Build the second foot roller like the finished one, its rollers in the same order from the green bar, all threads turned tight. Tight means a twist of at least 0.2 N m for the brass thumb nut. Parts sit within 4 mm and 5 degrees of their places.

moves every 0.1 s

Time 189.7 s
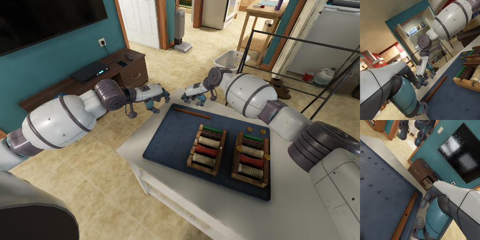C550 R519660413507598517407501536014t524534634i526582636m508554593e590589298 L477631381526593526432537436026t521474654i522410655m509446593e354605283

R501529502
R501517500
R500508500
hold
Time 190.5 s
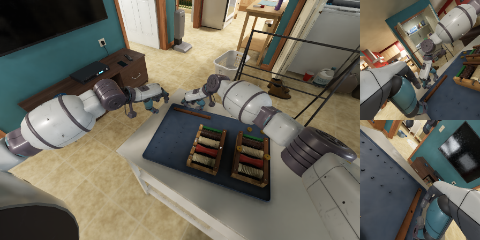C550 R519668413507598518407500536014t524534634i526582635m508554593e586594297 L475631380524594525433535434026t521474654i522410655m509446593e353605283

R499513499t500501500i500498500m500501500 L473500494494491505500
R499510500i500499500m500501500 L466499493493488506500
R499509500t500503499i500497499m500500499 L466499493492487506500
R500509499t500501500i500501500m500500501 L470500493493489506500
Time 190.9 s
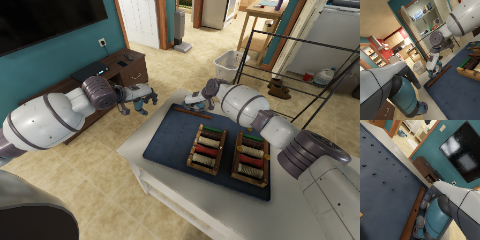C550 R519673413507598519407500536010t524536633i526579635m508555592e585596296 L462631377514597519443523421026t521474654i522410655m509446593e349600279

R499505495i500501500e504500498 L477500495494492505500
R497502491m500500501e509500496 L484500497496494503500
R496500489t500499500e511501495 L491499498498496502500
R496501488
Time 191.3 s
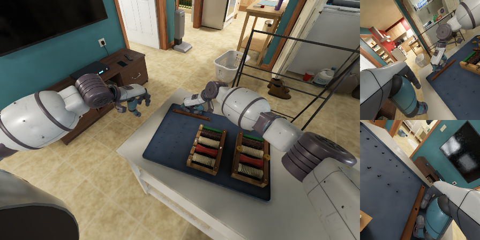C550 R517674409508598519407500536011t524536633i526581635m508555593e587597295 L455631376509598515449517416026t521474654i522410655m509446593e346597277

R497497493
R499493498
R500486500500502501500
R500482500499507501500
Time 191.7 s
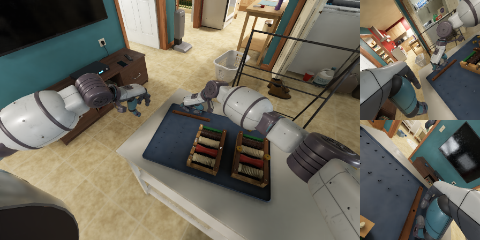C550 R517669408507598519407500538012t524536633i526581635m508555593e590596294 L455630376508599515449517416026t521474654i522410655m509446593e346596277

R499485498499517502500
R498494497498526504500
R499499496498531505500e510510489
R499499497498533505500e505514488
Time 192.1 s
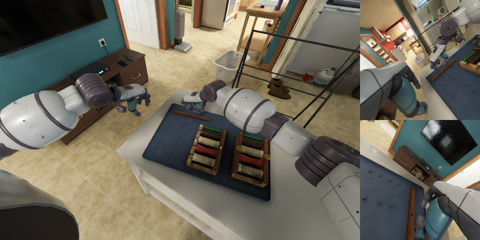C550 R517667407508599513428497569012t524536633i526581635m508555593e595596291 L455630376508599515448517416026t521474654i522410655m509446593e346597278

R499499497498534504500
R499499497498534504500
R499499497499535504500
R499499496499535504500
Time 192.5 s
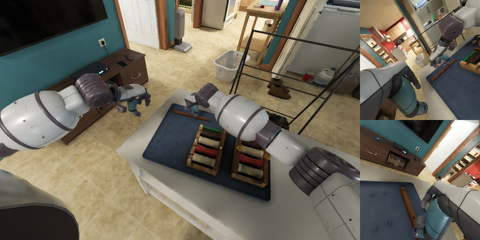C550 R516666405506600506470496595012t524536633i526581635m508555593e593604287 L455631376508599515448517416026t521474654i522410655m509446593e346597278

R499500496498535504500
R500500497498535504500e478515500
R500500497498532503500
R499499497498528502500
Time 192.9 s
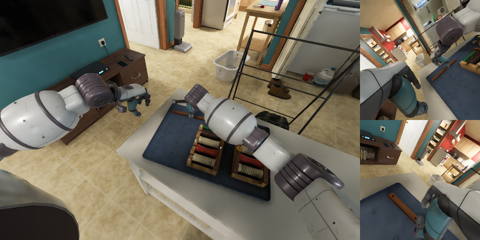C550 R516666404501600501517499599012t524536633i526581635m508555593e585611286 L455631376508599515448517416026t521474654i522410655m509446593e346597278

R500501497498522502500
R499501498499516501500
R500500499499509500500
R499500499
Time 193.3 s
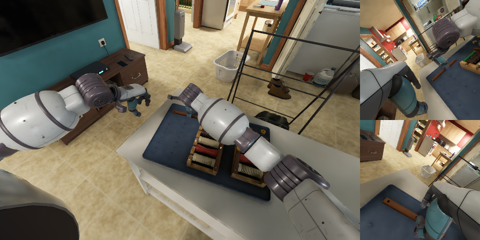C550 R516666403499600500536501593012t524536633i526581635m508555593e579614287 L455631376508599515448517416026t521474654i522410655m509446593e346597278

hold
hold
R501507499500498500500
R502514498e504503496
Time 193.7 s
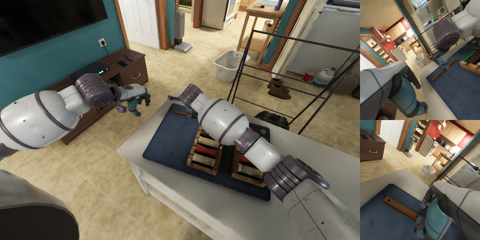C550 R516668403500600499535501594012t524536633i526581635m508555593e579614287 L455631376508599515448517416026t521474654i522410655m509446593e346597278

R502518498500498500500e503504496
R500516499e500504497
R499514500
R499511500
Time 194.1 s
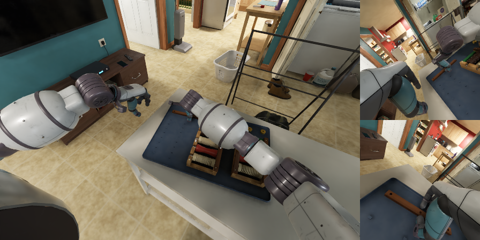C550 R516674402500600499533501594012t524536633i526581635m508555593e579615285 L455630376508599515448517416026t521474654i522410655m509446593e346597278

R500506500
hold
hold
Rt500502500i500499501
Rt500505500i500496501
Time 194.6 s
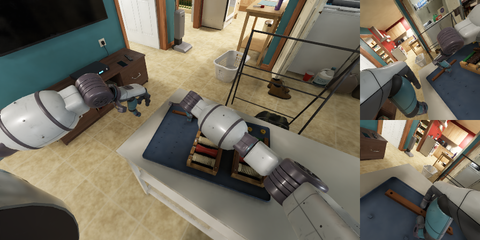C550 R516675402500600500533500594011t524536633i526581635m508555593e579616285 L455630376508599515448517416026t521474654i522410655m509446593e346597278

hold
Ri501495500
Ri501495500
Rt500498500i500500501
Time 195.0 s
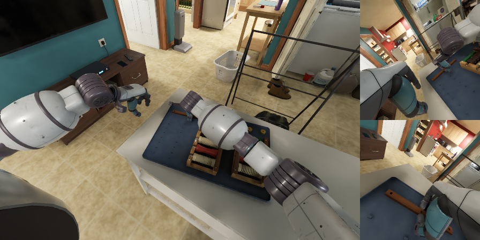C550 R516675402500600500533500594005t524540633i527576635m508554593e579616285 L455630376508599515448517416026t521474654i522410655m509446593e346597278

Rt500499499i500499499m500500499
Rt500502498i500498498m500500496
R500500500t501504498i501496498
R500495500m500500496
